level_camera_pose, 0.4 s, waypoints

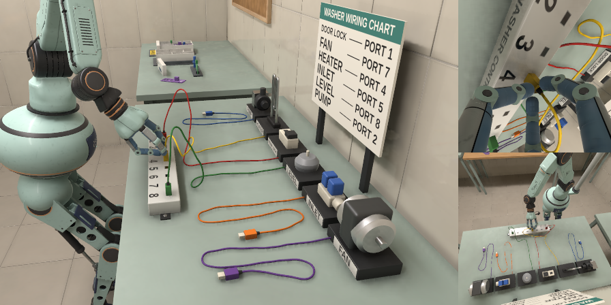R -192 467 955, 62 78 10, 76 -63 14, 14, tips 0 -9 142, 17 6 146, -17 6 146. Base. Camera 536, 0 45 90, 100 0 0
R452617489562578510576437514014t500500500i500500500m500500500 B500500500

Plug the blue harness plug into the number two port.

R447585505541591506590459517031t500485504i504506501m496506501
